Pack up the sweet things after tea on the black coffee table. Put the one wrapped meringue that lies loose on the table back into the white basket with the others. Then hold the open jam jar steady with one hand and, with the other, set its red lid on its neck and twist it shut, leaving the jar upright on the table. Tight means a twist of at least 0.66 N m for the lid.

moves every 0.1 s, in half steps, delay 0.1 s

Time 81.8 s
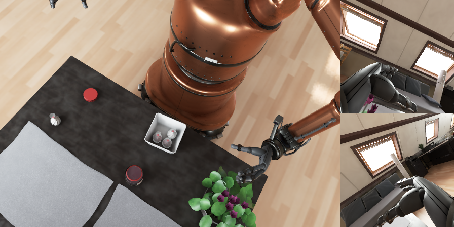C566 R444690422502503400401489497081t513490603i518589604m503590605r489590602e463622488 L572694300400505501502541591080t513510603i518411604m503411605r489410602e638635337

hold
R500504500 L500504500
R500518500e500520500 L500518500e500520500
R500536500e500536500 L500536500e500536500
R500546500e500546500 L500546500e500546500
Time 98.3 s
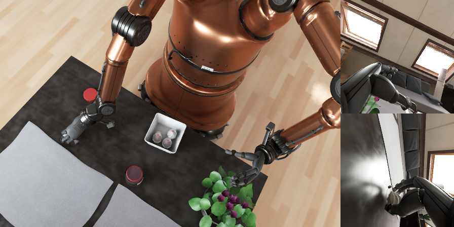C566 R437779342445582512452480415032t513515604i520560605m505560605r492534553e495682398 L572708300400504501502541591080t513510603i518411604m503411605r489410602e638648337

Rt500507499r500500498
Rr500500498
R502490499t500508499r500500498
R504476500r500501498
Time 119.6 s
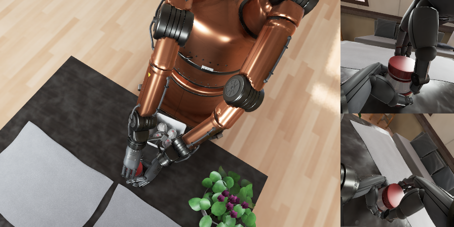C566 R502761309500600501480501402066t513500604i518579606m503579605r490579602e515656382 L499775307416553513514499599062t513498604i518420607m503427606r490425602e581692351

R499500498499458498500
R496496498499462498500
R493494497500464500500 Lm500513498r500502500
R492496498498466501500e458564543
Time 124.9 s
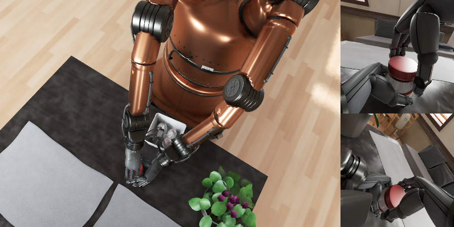C566 R502762309500600501500501400067t512499605i518579606m503579606r489579602e501661388 L499775307416553513514499599062t513498604i518420607m504427606r490425602e581692351

R496496498500464500500t500504500i500496500m500495500r500495500
R495494496500458500500
R496496498499454498500t500504500i500496500m500495500
R497498499499466498500t500504500i500496500m500495500r500495500
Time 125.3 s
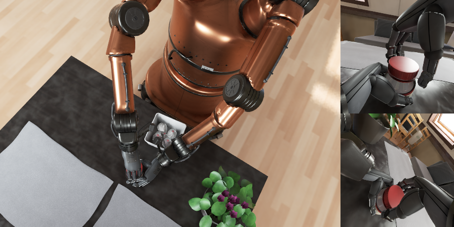C566 R501761309499600501530501404060t512503605i518576606m503575606r489575602e492677397 L499775307416553513514499599062t513498604i518420607m504427606r490425602e581692351

R500498500497484499500t500504500i500501500m501500500r500495500
R503500501498494501500t500504500r500495500
R503500501500498500500t500504500r500495500
Rt500504500r500495500
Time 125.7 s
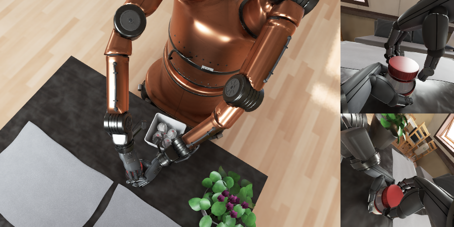C566 R501761309500600501541501409056t512507605i518577606m503575606r489570602e493679398 L499775307416553512514499599062t513498604i518420607m504427606r490425602e581692351

Rt500504500i500501500r500495500
Rt500501500i500500499r500503500
Rt501519497i500489500m500494499
R500500500500506500500t503536490i499479499m500488498
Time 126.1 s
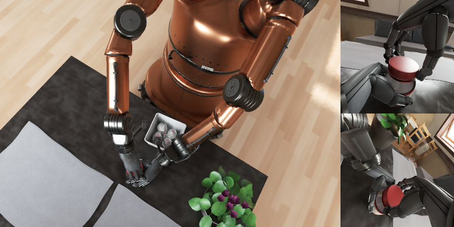C566 R501761309500600501541501409053t512510605i518575605m504575605r489569602e493679398 L499775307416553513514499599062t513498604i518420607m504427606r490425602e581692351

R502498499500526500500t504544483i499474497m500485497r500501500
R503500498500542500500t505542484m500485497r500496499
R503500501500542500500t505544482i499471495m500481496r500493499
R503502501500536500500
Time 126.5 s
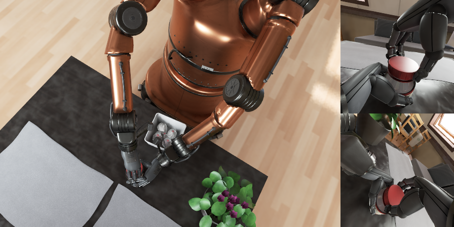C566 R502761309500600501517501401049t512513604i518574605m503575605r489569602e493669394 L499775307416553513514499599062t513498604i518420607m504427606r490425602e581692351

R503504501502534499500r501494500
R502504503502534499500r501494500
R499504503502534499500
R498502501503536501500
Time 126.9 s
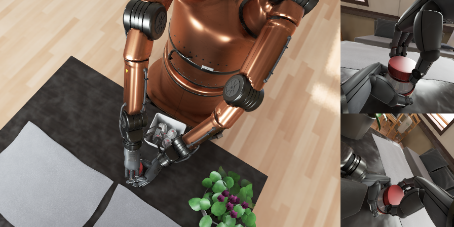C566 R502761309501600500488501401049t513513605i518574605m503574605r489568602e509658384 L499775307416553513515499599062t513498604i518420607m504427606r490425602e581692351

R498504501501542502500
R498504501501548502500
R498502501501542502500
R497502502501530502500
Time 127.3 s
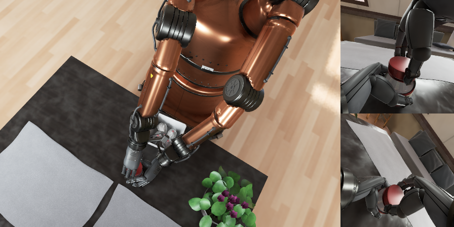C566 R502761309501600500461500408049t512512605i518574605m503574605r489568602e528657379 L499775307416553513515499599062t512498604i519420607m504427606r490425602e580692351

R497502502501522502500
R498502501501522502500 Li498516501m501513498r499503501
R498502501501522502500
R498502504502520499500t509545481i498473495m500482497 Lt503451488r499505501
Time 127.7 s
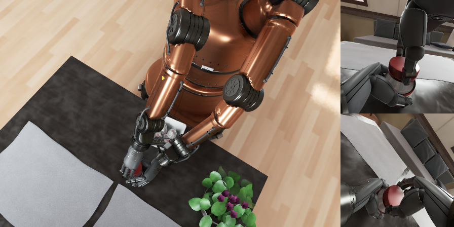C566 R502761308500600500448500415049t508512604i519572605m504574605r490568603e534659379 L499775307416553513515499599062t511498604i518419607m505427606r490425603e580692351

R496502505502518499500
R497502502501512502500
R498502504501510502500
R498502504503510501500t512545481
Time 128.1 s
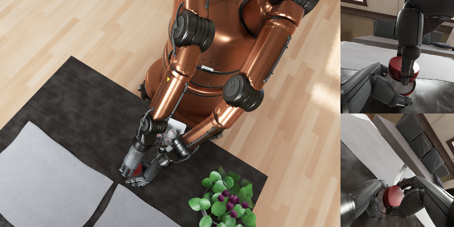C566 R502761308500600499441499419049t507512604i520572605m505574605r490569603e537660379 L499775307417553514516499599062t511498604i518419607m505427606r489425603e580691351

R495502503503510501500
R495502503502510499500t514546481 Lt505451488m499513498r501505500
R498502504502510499500
R498502504503510501500
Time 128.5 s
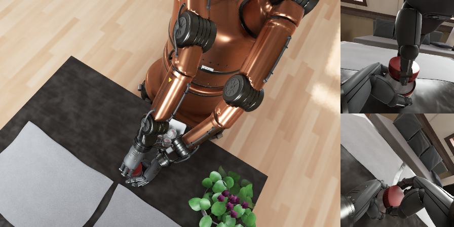C566 R502761308501600499437500422049t508512604i520572605m505574605r490569603e538661379 L499775307417554514516500599062t511498604i518419607m504427606r490425603e580691351

R498502504503510501500t515546480i496474495
R498502504502512499500
R498502504502512499500
R498502504503510501500
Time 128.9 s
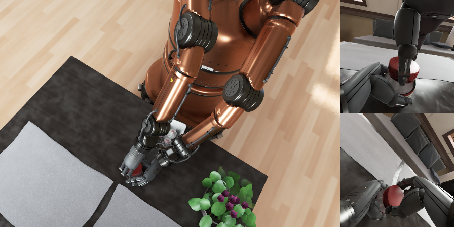C566 R502761308501600499434500425049t509511604i519572605m505574605r490568603e539662379 L499775307417553514517500599062t511498604i518419607m504426606r490425603e580691351

R496502505501510502500
R496502505500512500500t516546479r500494499 Lt506451488
R498502504502512499500
R500500500500498500500 L500500500500500500500
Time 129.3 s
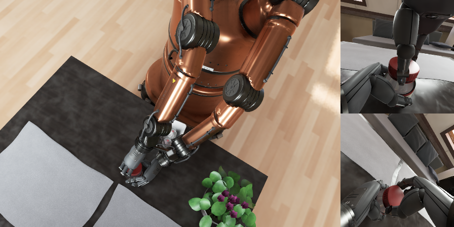C566 R502761308501600499431500428049t509511604i519572605m505574605r490568602e540662379 L499775308417553514517500599062t511498604i518419607m504426606r490425603e580691351

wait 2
Lt508451488r500505500
hold
Rt514547479m499483497
R502498499500508500500
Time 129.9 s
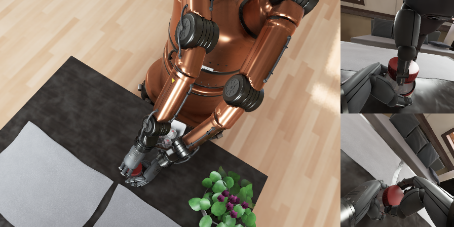C566 R502761308500600499434499425049t512511604i519572605m504573605r489567602e540662379 L499775308417554516519499598062t511498604i518419607m504426606r490425603e580691351

R502498499500512500500
R502500499500514500500
hold
Lt509451488
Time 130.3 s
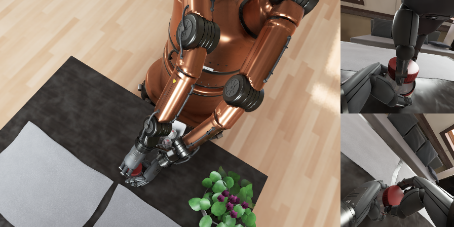C566 R502761308500600499430499428049t511511604i519572605m504573605r489567602e541663379 L499775308417554517519499598062t511498604i518419607m504426606r490425603e580691351

hold
hold
L500498500500500500500
hold
R500498500t515547479r500494499
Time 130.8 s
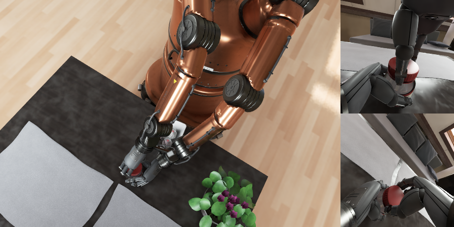C566 R502761308500600499430499429049t512511604i518572605m504573605r489567602e541663379 L499775308418554519522498598062t511498604i518420607m504426606r490425603e580691351

R500500500500506500500 Lt510451487m499514498
Rt511531492i498484499m499490499r500497500 Lt506469496i499510501m499508499r500503500
R500500500500502500500t502506500i499497500m500498500r501500500 Lt501495500i500501500m500501500r500501500
R500498500500500500500t500498500i500502500m500502500r500502500 Lt500502500i500498500m500498500r500498500
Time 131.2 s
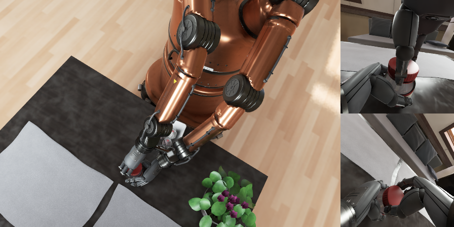C566 R502761308500600499430499428051t511509605i518572605m504574606r489568602e541663379 L499775308418554519521499598064t511499604i518418606m504425606r490425603e580691351

R500498500500500500500t500497500i500504500m500504500r500504500 L499500498498490501500t500504500m500496500r500496500
R500498500500498500500t501492499i500508500m500508500r500508500 L501500497498490501500t501508500i500498500m500489500r500491500
Rt502482498i499514499m500515499r500514500 L502498499t502513498i500495499m500485500r500490500
R501498502500498500500t502486499i499509500m500509500r500511500 Lt502511497i500493498m500489499r500491499
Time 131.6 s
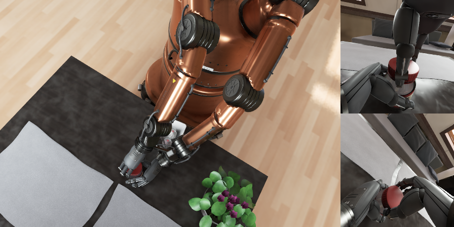C566 R502761308500600499431499427068t512501604i518581605m504582606r489576603e540662379 L499774307417554515517499599080t511509604i518416606m504415606r490416603e581691351

R503496501t501494500i499502500m500501500 L502498499t502507497r500494499
R502496499500498500500t500502501i500496500m500495500 L504498500t501501500
R500496500 L504498500t500497502
R500498500500498500500 L504498500r500499500
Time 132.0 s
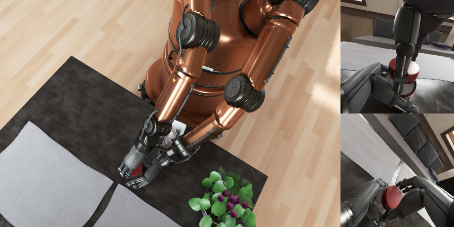C566 R502760308500600499432499426075t513495604i518582605m504583605r489582602e540661379 L500774307417554514517500599080t513514602i518411604m504410605r489411602e581691350

R500498500t500502500 L503498501
Rt500501500
hold
Lm499500500
R501494502 L504496500
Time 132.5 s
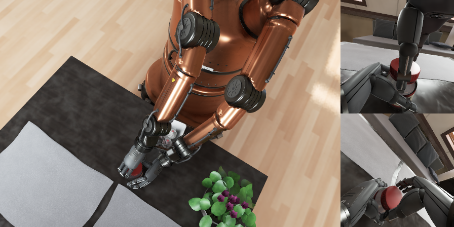C566 R502760308500600499433499426073t513497604i518582605m504582605r489582602e540661379 L500774307417554514517499599080t513511603i518411604m504410605r489410602e581690350

R501482502 L516488499
R498468501500498500500 L531480497
R495454503497494502500 L546470495
R489448509490490504500 L555460494
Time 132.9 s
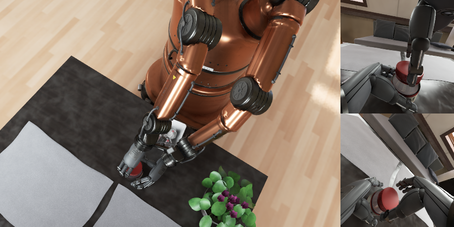C566 R502754309500600498434498425073t513497604i518582605m504582605r489582602e541654379 L506770307417554514517500599080t513511603i518411604m503410605r489410602e587684344

R484448515485484507500 L558444499
R477454519482480509500 L551434506
R470458524480478510500 L537432510
R465462527479478511500 L522438512
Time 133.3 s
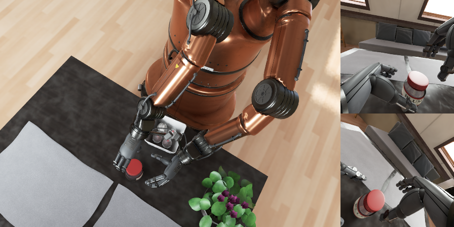C566 R496743312494599484446484417073t513497604i518582605m504582605r489582602e546646379 L517757307417554514517500599080t513511603i518411604m503410605r489410602e596668336

R462468529478478509500 L514452510
R459474528479478508500 L508468509
R459478528480476510500e485516498
R462480526480478510500e485522498 L500496500
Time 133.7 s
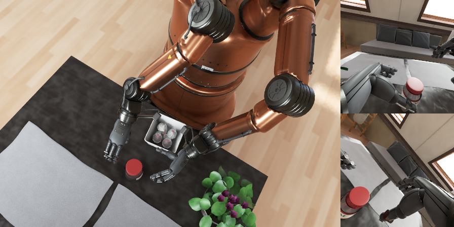C566 R487737318491594467464466413073t513497604i518582605m504582605r489582602e545647379 L519749309417554514517500599080t513511603i518411604m503410605r489410602e598660334

R470484524483484506500e482520497
R479486516489488505500
R488494507
hold
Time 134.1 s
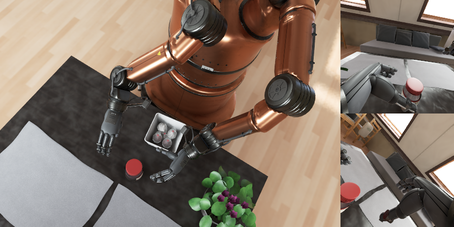C566 R482734321491591459473458413073t513497604i518582605m504582605r489582602e542650378 L519749309417554515517500599080t513511603i518411604m503410605r489410602e599660334

hold
hold
hold
hold
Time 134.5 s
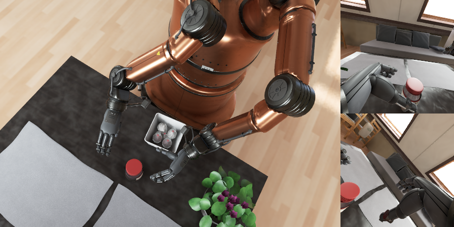C566 R482734321491591459473458413073t513497604i518582605m504582605r489582602e542650378 L519749309417554515517500599080t513511603i518411604m503410605r489410602e599660334

hold
hold
hold
